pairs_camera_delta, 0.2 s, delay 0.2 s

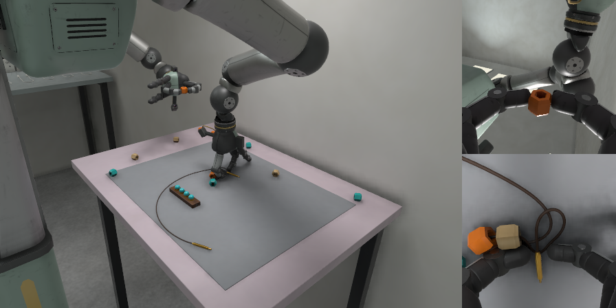R -13 58 1008, 2 88 48, 51 -42 75, 14, tips 0 -17 129, 23 99 132, 0 15 131, -23 99 132. L -140 -187 1006, 39 40 -83, 92 -15 36, 16, tips 0 20 129, 23 -100 132, 0 -14 131, -23 -97 134. Base. Camera 487, 2 -90 -43

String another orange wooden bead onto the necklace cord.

R: position x=-2 y=+1 z=+1 rotation rx=+0.1 ry=+0.0 rz=+0.0 grip=+2 thumb thumb_x=+0 thumb_y=-2 thumb_z=+1 index index_x=+0 index_y=+4 index_z=-4 middle middle_x=+0 middle_y=+0 middle_z=+0 ring ring_x=+0 ring_y=+4 ring_z=-4 | L: position x=+0 y=+0 z=+1 grip=-4 thumb thumb_x=+0 thumb_y=-2 thumb_z=-1 index index_x=+0 index_y=+0 index_z=+1 middle middle_x=+0 middle_y=+3 middle_z=-1 ring ring_x=+0 ring_y=-2 ring_z=-2 | base forward=+0 left=+0 turn_left=+0.0
